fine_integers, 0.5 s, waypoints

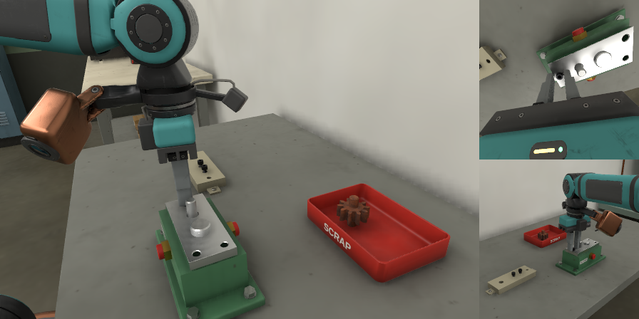R 419 -239 89, -1 0 -100, -36 -93 0, 20. Camera 279 -635 323, 47 78 -42, 84 -54 -7
41892,-23907,8946,30872,-5768,-80,2018

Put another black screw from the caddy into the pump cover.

42360,-23078,12151,31384,1869,21,2018
